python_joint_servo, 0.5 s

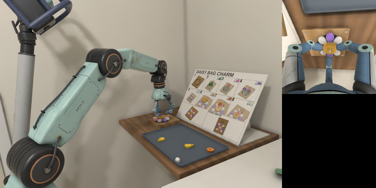R joints -24 29 64 -6 70 -120, 574 234 53, 8 3 -100, -81 59 -4, 40, tips 0 -27 133, 25 14 133, -25 14 133. Torso joints 63. Base. Camera 27 -596 390, 45 87 -22, 88 -47 -7
arm.servo_j([-0.411, 0.501, 1.122, -0.098, 1.217, -2.090])
arm.gripper.move(0.040)
arm.move_thumb(0.000, -0.027, 0.133)
arm.move_index(0.025, 0.014, 0.133)
arm.move_middle(-0.025, 0.014, 0.133)
torso.move(0.063)
base.move(0.000, 0.000, 0.000)

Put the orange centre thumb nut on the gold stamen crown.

arm.servo_j([-0.196, 0.069, 1.899, -0.010, 0.330, -2.388])
arm.gripper.move(0.027)
arm.move_thumb(0.000, -0.020, 0.131)
arm.move_index(0.018, 0.011, 0.131)
arm.move_middle(-0.018, 0.011, 0.131)
